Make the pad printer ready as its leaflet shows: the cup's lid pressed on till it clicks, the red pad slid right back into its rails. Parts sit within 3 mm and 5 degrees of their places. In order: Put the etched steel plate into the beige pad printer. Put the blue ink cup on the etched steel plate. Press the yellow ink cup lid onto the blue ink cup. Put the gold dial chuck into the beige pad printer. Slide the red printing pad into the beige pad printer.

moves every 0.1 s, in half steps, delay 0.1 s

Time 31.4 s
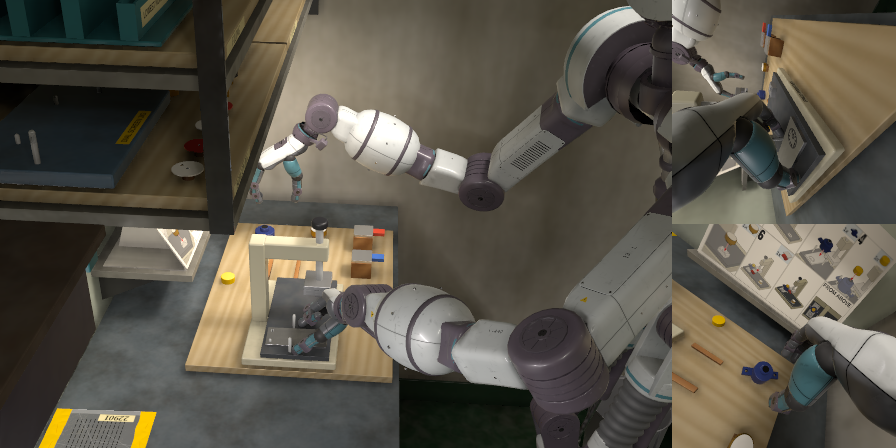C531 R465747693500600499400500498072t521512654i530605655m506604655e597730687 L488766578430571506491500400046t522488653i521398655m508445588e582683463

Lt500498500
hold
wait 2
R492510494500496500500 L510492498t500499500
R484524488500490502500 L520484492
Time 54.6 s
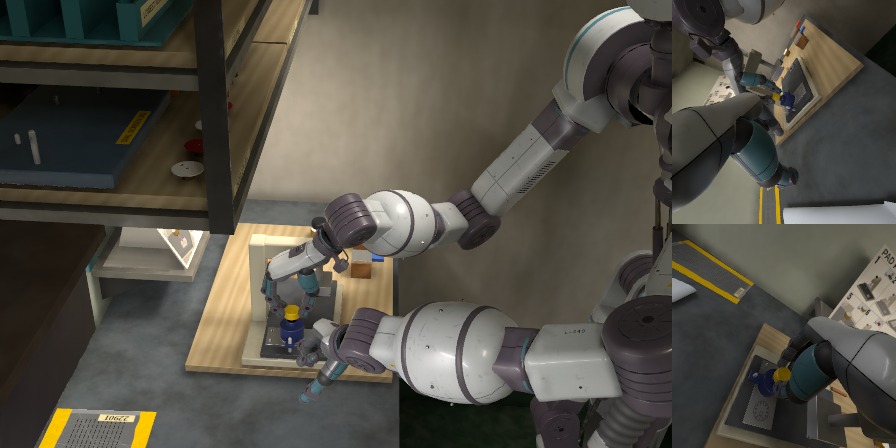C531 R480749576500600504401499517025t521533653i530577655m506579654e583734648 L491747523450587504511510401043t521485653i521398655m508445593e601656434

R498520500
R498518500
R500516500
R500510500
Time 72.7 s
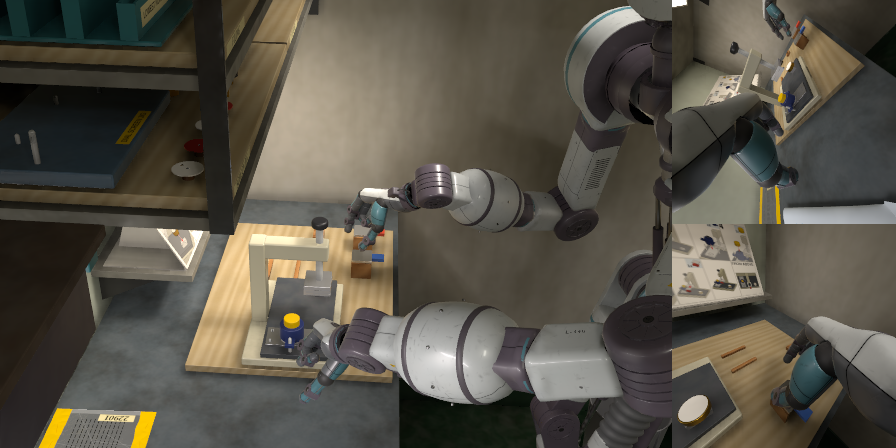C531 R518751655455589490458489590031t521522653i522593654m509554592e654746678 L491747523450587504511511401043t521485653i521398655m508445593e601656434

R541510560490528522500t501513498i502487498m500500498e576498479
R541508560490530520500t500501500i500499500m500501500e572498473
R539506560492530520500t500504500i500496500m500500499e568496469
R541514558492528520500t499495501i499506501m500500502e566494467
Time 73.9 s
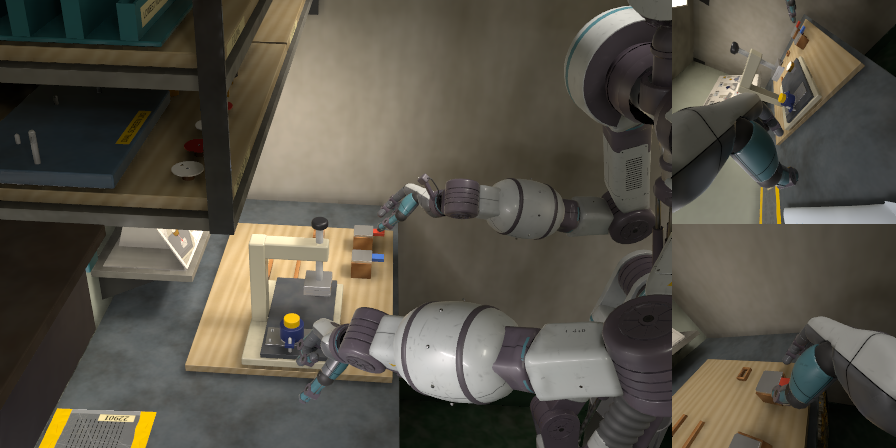C531 R535757684426567504506500600027t521525653i522591655m509554593e685742671 L491747523450587504511510401043t521485653i521398655m508445593e601656434

hold
hold
hold
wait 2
R500510500498500502500t500502500i500498500
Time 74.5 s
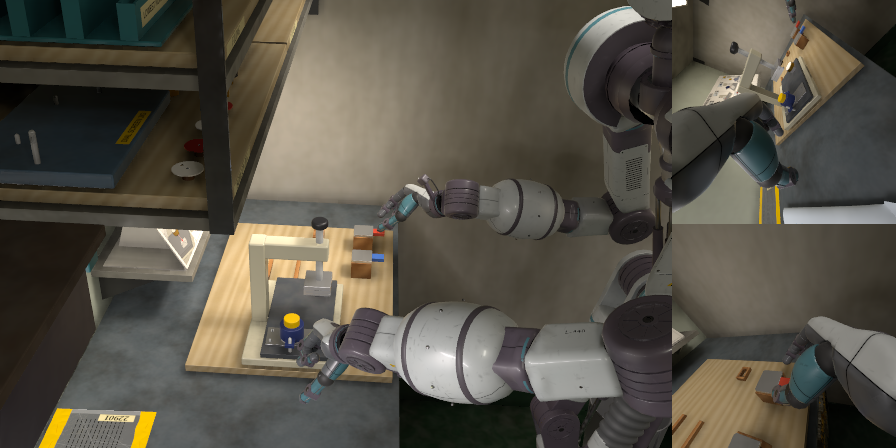C531 R535757684426567505506500600027t521525653i522591655m509554593e685743671 L491747523450587504511510401043t521485653i521398655m508445593e601656434

R498520502t500505500i500495500
R498532502e502500500
R498536502500502500500t500504500i501495500e500496516
R500532502t500503500i501495500e500494518
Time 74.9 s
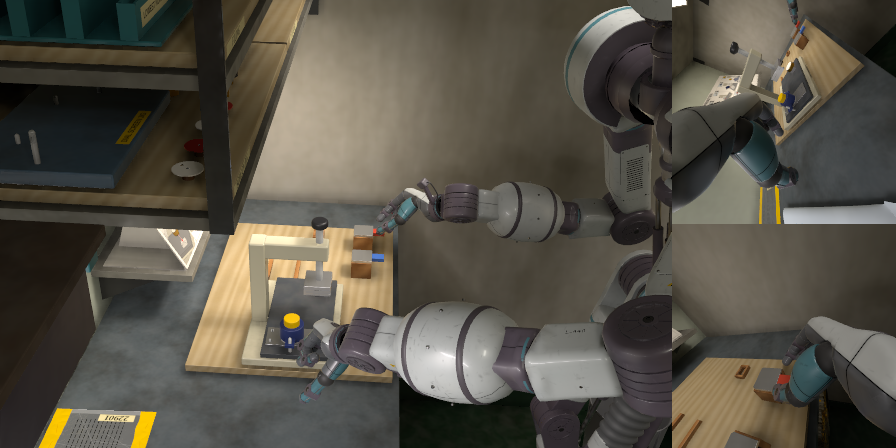C531 R535761684426567504506501600022t521529653i522587655m509554593e686743670 L491747523450587504511510401043t521485653i521398655m508445593e601656434

R500522500t500503500i501495500e502496508
R502514500t500503500i500495500e502500500
R502506500t500504500i500496500
Rt500504500i500495500
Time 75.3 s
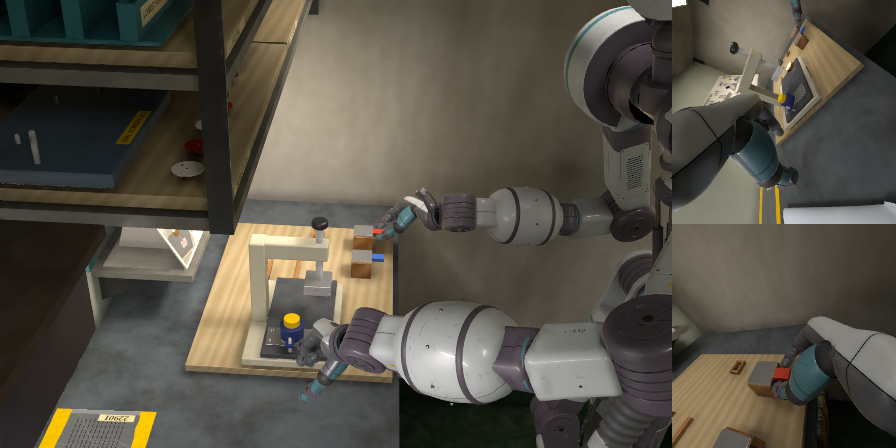C531 R535767684426567505507501600015t522532653i523582655m509554593e686742672 L491747523450587504511510401043t521485653i521398655m508445593e601656434

Rt500504500i501495500
Rt500504500i501495500
Rt500504500i501495500
Rt500505499i501494499
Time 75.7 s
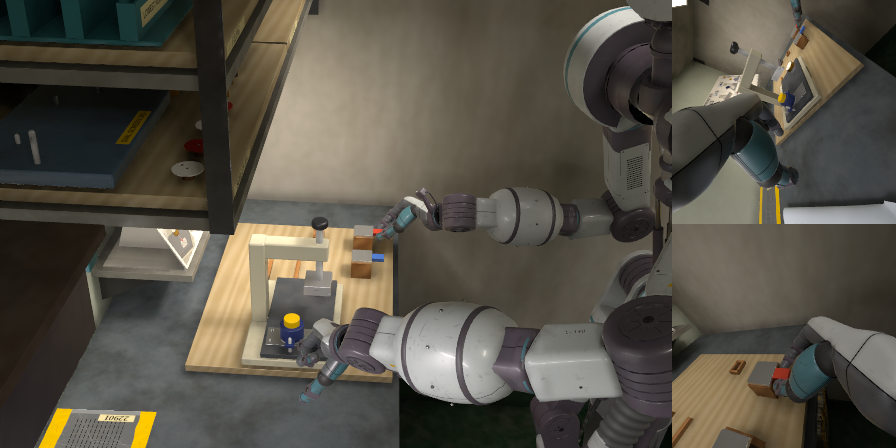C531 R535766684426567505507501600009t522536653i524577655m509554593e686742672 L491747523450587504511510401043t521485653i521398655m508445593e601656434

Rt501518495i502482494m500500497
Rt503530489i505471487m500499496
Rt503533487i506468485
Rt504534487i506467485m500500496
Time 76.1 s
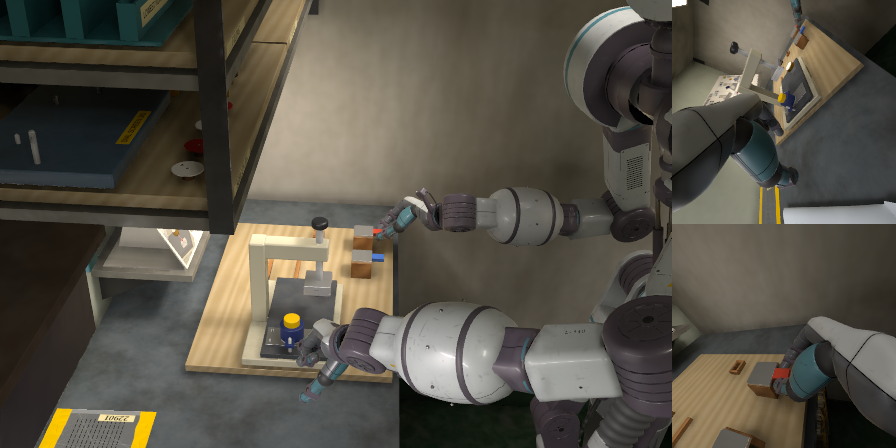C531 R535766684426567505507501600006t522538653i524574655m509554590e686742672 L491747523450587504511510401043t521485653i521398655m508445593e601656434

Rm500500496
R500498500m500500496
R502488498m500500496
R506476498
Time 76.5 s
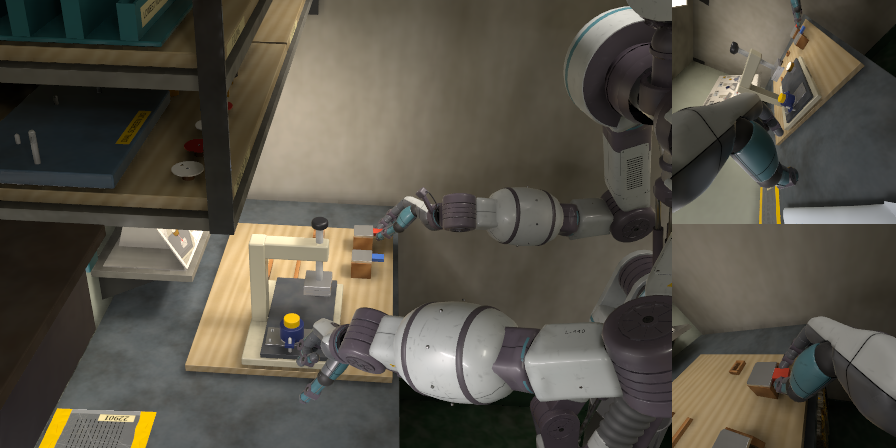C531 R535766684426567505507501600005t522539653i525574655m509554586e686742672 L491747523450587504511510401043t521485653i521398655m508445593e601656434

R510460498m500500496e506494508
R514450494e506494510
R510450482500500502500t507534487m500501497e502500500
R504460464
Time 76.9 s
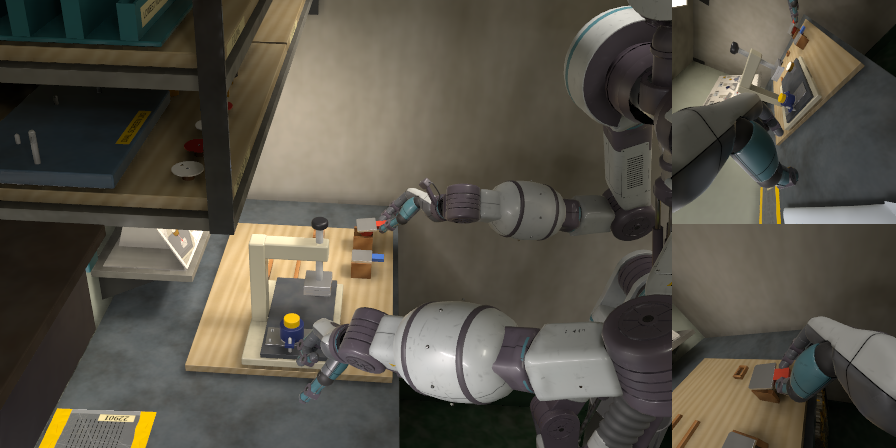C531 R537758683426567505507501600004t519539653i526574655m509554581e687741673 L491747523450587504511511401043t521485653i521398655m508445593e601656434

R493464436500500504500e476510492
R489476414500500504500t509533487m500501499e464512498
R487486404e460518484
R485492400500500502500e450518489
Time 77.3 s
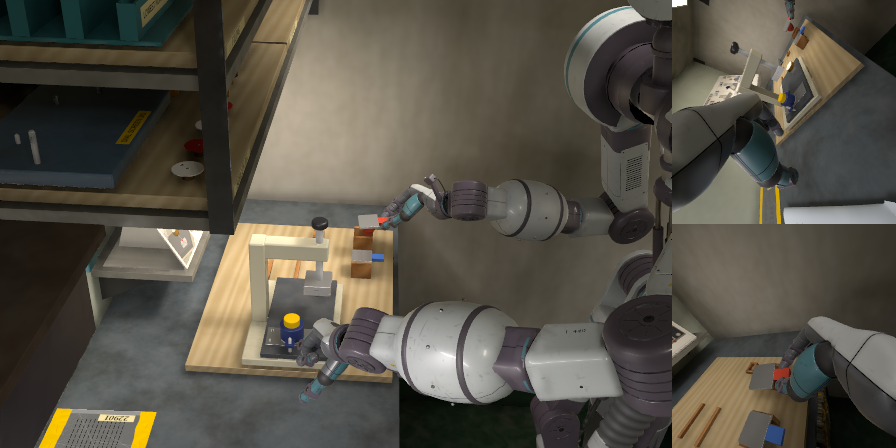C531 R536751671424565505507501600005t519539653i526574655m509555579e683743671 L491747523450587504511511401043t521485653i521398655m508445593e601656434

R483492396e448520479
R485496398500500502500e444520477
R487498396e442518477
R485496398e442518467
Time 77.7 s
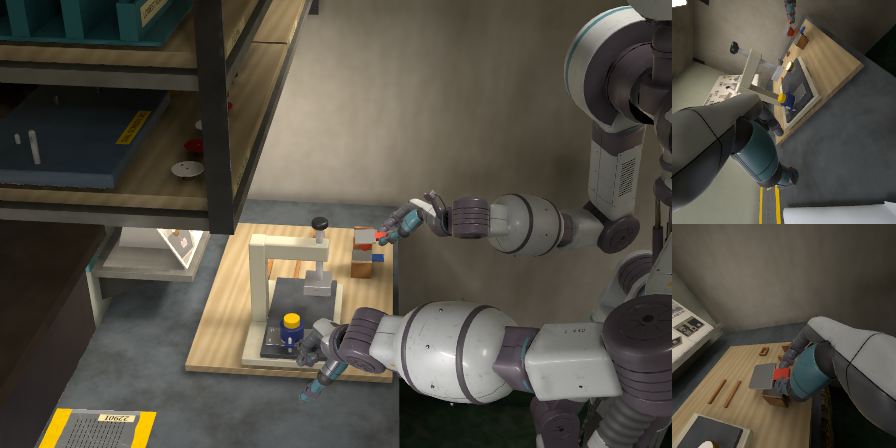C531 R534749652424564505508501600005t520539653i526574655m509556579e672747666 L491747523450587504511510401043t521485653i521398655m508445593e601656434

R483498398498498502500t509534487e434516473
R485500398e438516465
R485500398500500502500e451514443
R485498398e461512426
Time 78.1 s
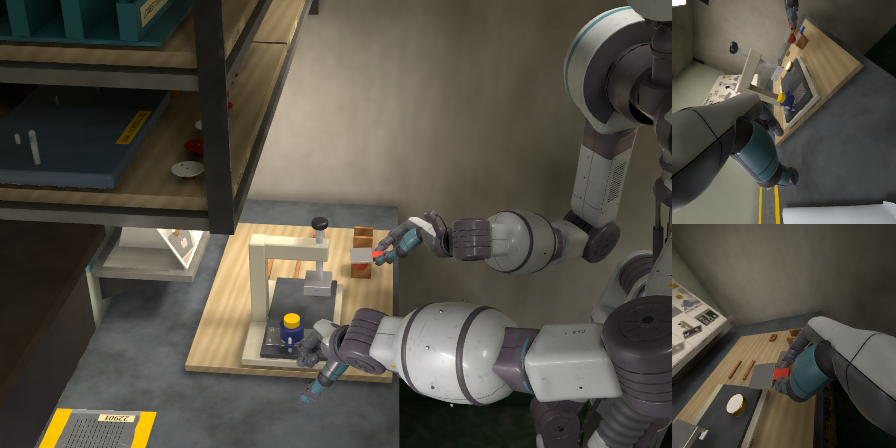C531 R531749627423563505508501600005t520539653i526574655m509556579e659751659 L491748523450587504511510401043t521485653i521398655m508445593e601656434

R485500400500498502500e467510426
R485502406498498502500e471508432 L502504500500500500500
R483498422498500504500t510534486e471504442
R479498442500500504500
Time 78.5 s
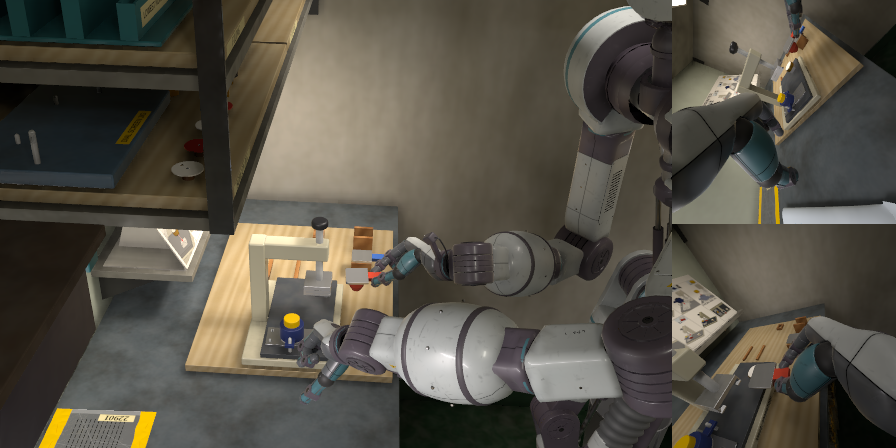C531 R527749606422562505508501600005t521539653i526574655m509556579e651753643 L491748523450587504511510401043t521485653i521398655m508445593e601656434

R478502466500498502500
R480500486
R488498496
R496500500
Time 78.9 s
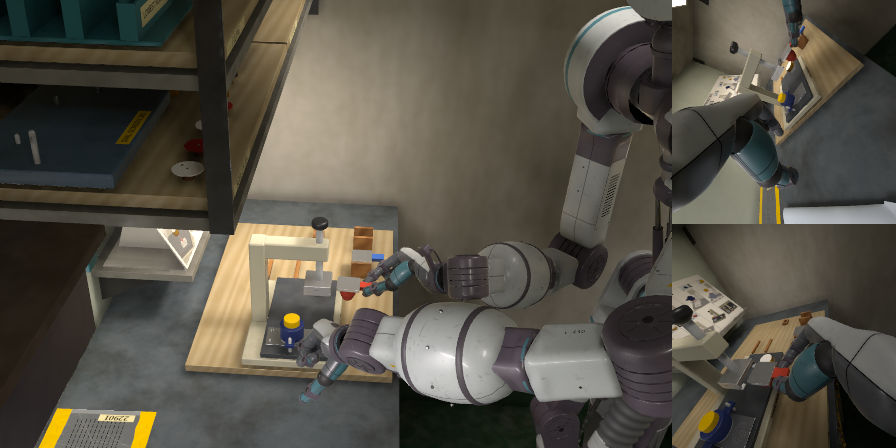C531 R523748597420560505508501600006t525539653i525574655m509556579e646753636 L491747523450587504511510401043t521485653i521398655m508445593e601656434

R500500500500500502500t505533487
hold
hold
hold
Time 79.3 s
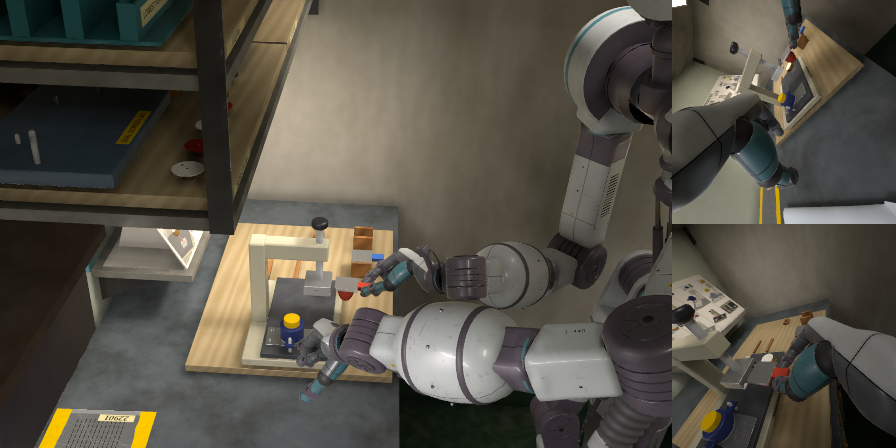C531 R522748597420560505507501600006t525539653i525574655m509556579e646753636 L491747523450587504511510401043t521485653i521398655m508445593e601656434

R494500502504498496500
R486500502508496490500
R482500502
R480500502
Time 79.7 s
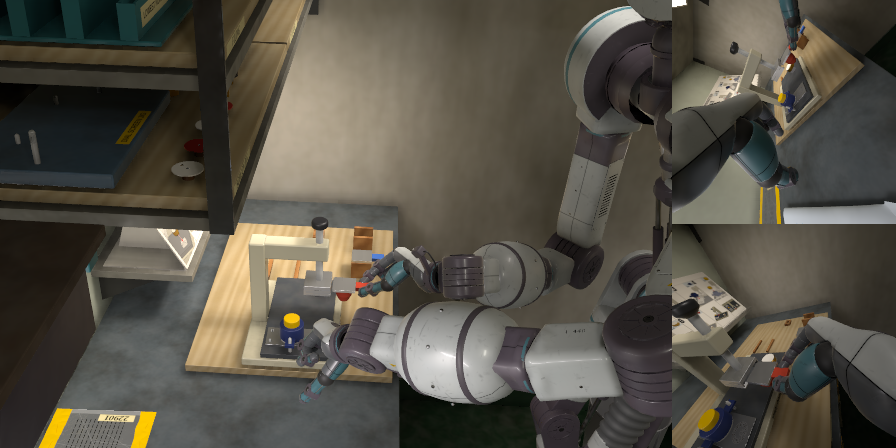C531 R520748597423563506506497600006t525539653i525574655m509556579e644753636 L491747523450587504511510401043t521485653i521398655m508445593e601656434

R476500502t504534487
R472498502e472498500
R468498502
R464500504
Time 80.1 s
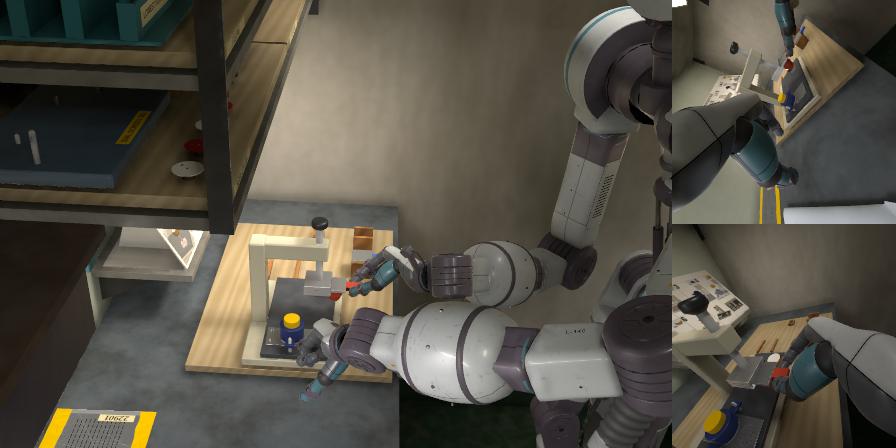C531 R516748597423563506506497600006t525539653i525574655m509556579e639753635 L491747523450587504511510401043t521485653i521398655m508445593e601656434

R468500502
R472498502
R480500502
R484500502
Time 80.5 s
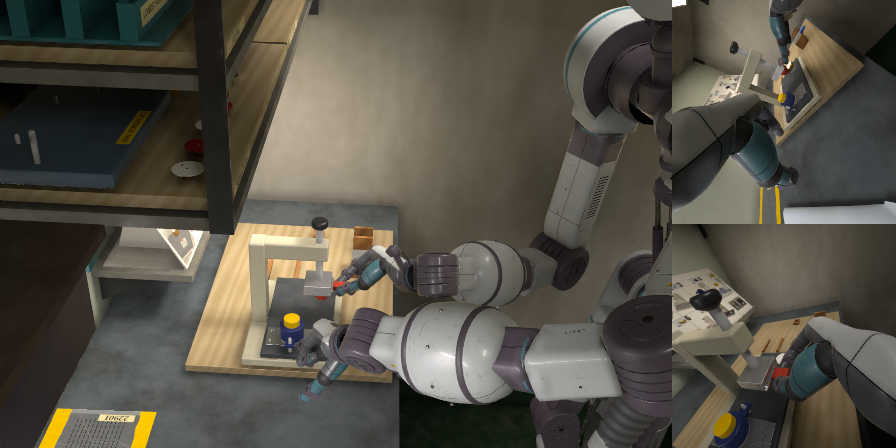C531 R509748598423563506506497600006t524539653i525574655m509556579e634753634 L491747523450587504511510401043t521485653i521398655m508445593e601656434

hold
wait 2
R500500500
hold
hold
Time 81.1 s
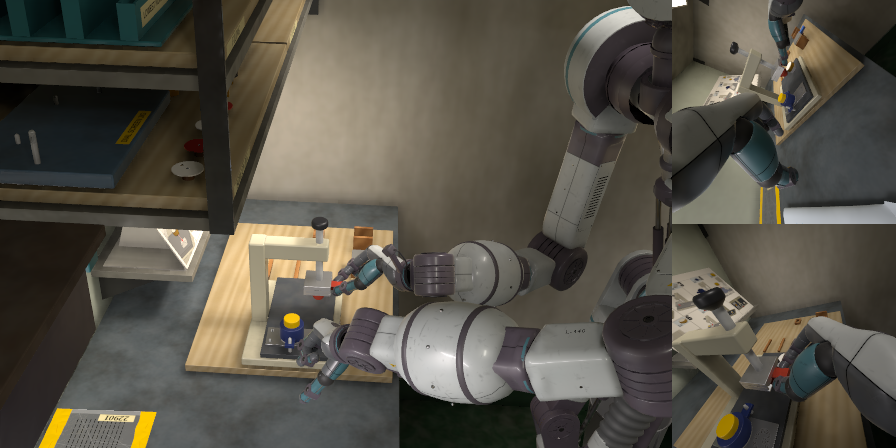C531 R507748598423563506506497600006t524539653i525574655m509556579e633752633 L491747523450587504511510401043t521485653i521398655m508445593e601656434

Rt502518495i502483494
Rt499500500i500499500
R500500500t500499500i500501500
hold
Rt501500500i500500499
Ri500501500
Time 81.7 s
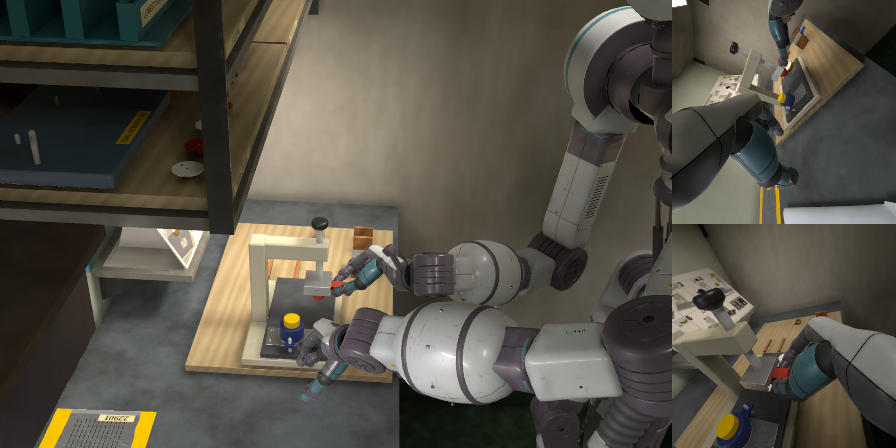C531 R507748598423563506506497600009t524537653i525577655m509556579e633752633 L491747523450587504511510401043t521485653i521398655m508445593e601656434

Rt500496500i499505500m500500501
Rt499496500i499506500m500499506
Rt498497500i499504500m500498509
Rt498500500i499501500m500498509
R506498500m500500507
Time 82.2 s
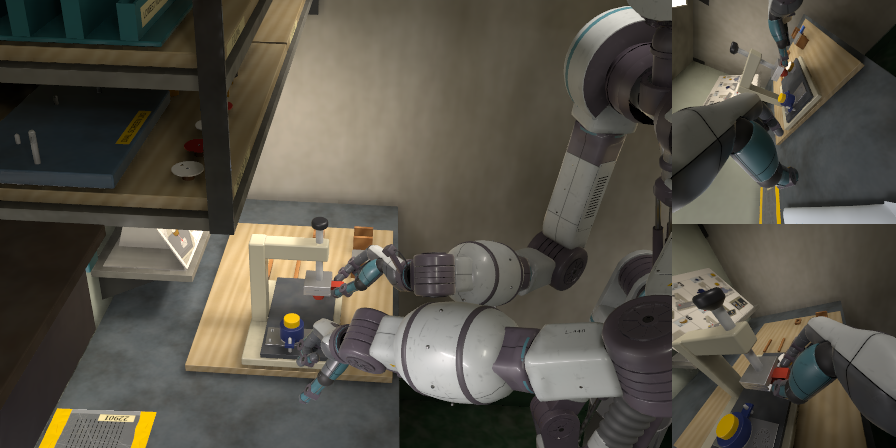C531 R507748598423563506506497600015t523533654i524582655m509554584e633752633 L491747523450587504511510401043t521485653i521398655m508445593e601656434

R520494498m500500503
R538490496502500500500t499501500m500500503e520502508
R556486497502502500500m500500502e532504510
R570480507e544504512
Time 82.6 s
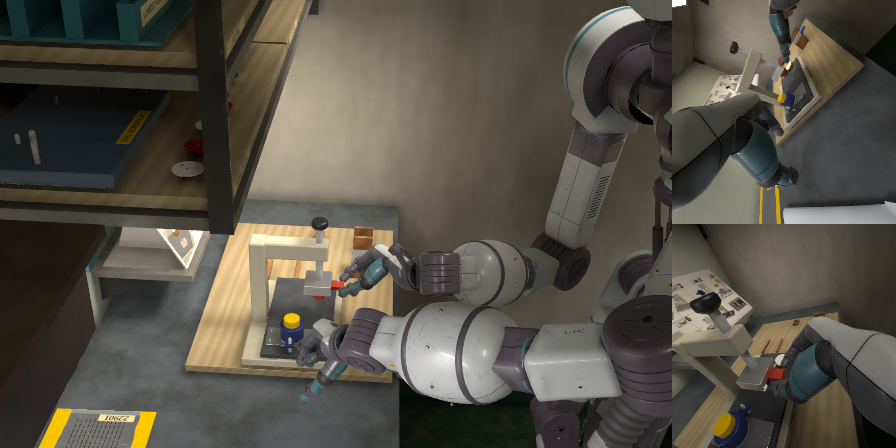C531 R511747598423563506505497600014t522534654i523582655m509554591e636753634 L491747523450587504511510401043t521485653i521398655m508445593e601656434

R574474517502502498500e550504521
R568472529e548502527
R554474531500500500500e540500528
R540480526e532500526
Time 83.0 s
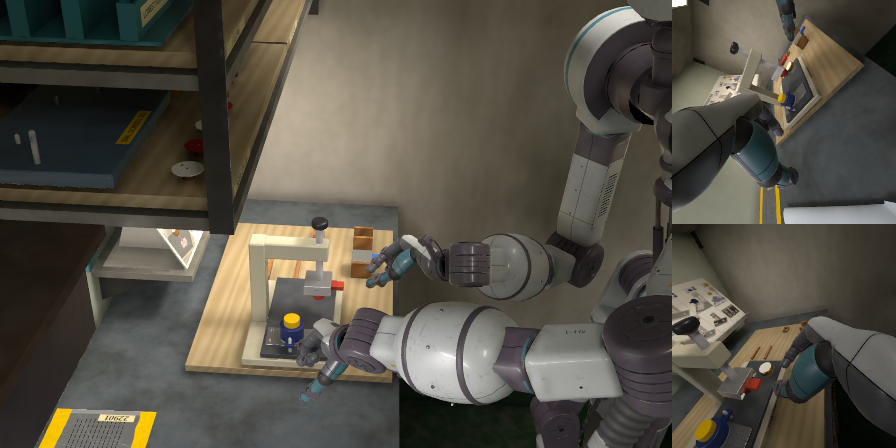C531 R526742601423563508506496600013t521534654i523582655m509554592e645753638 L491747523450586504511511401043t521485653i521398655m508445593e601656434

R526486516498498500500
R514492508
hold
hold
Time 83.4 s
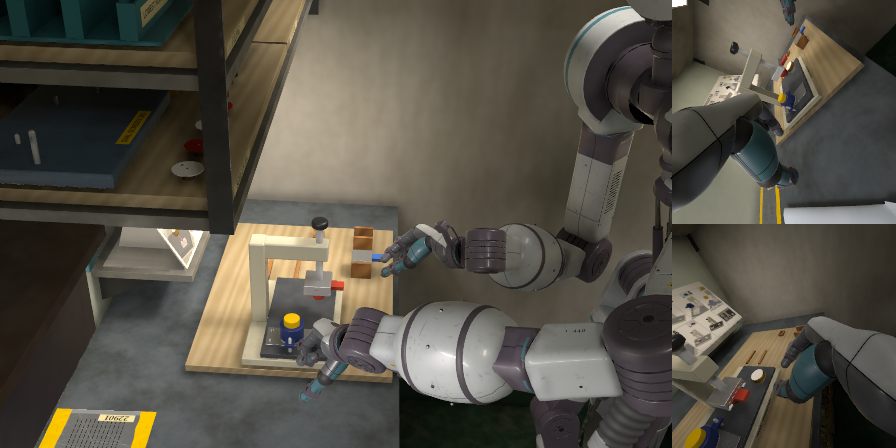C531 R533739605423564506505497600013t521534654i523582655m509554592e651753643 L491747523450587504511510401043t521485653i521398655m508445593e601656434

hold
hold
hold
hold
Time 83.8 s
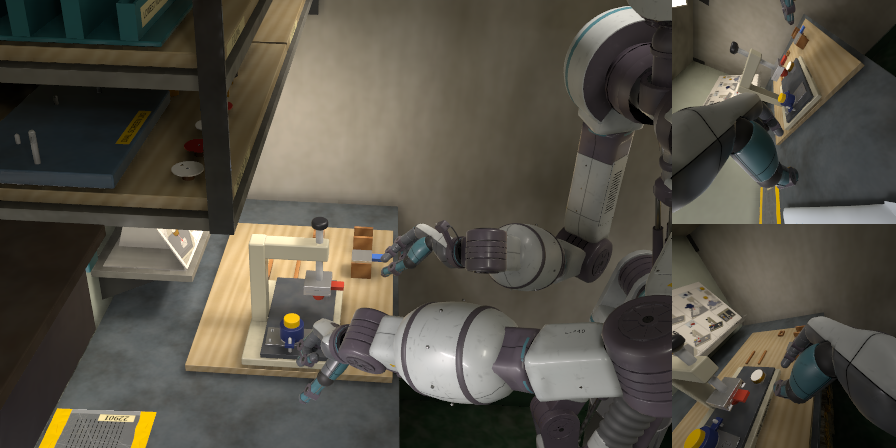C531 R533739605423564506505497600013t521534654i523582655m509554592e651753643 L491747523450587504511510401043t521485653i521398655m508445593e601656434

hold
hold
hold
hold
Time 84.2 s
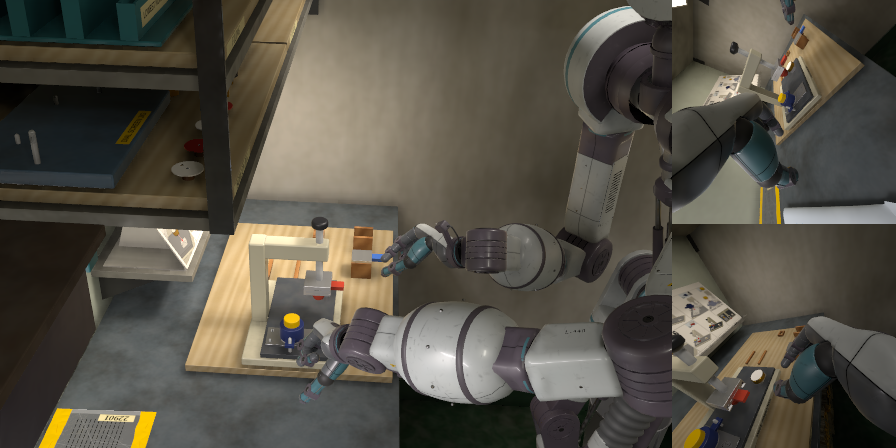C531 R533739605423563506505497600013t521534654i523582655m509554592e651753643 L491747523450587504511510401043t521485653i521398655m508445593e601656434

done
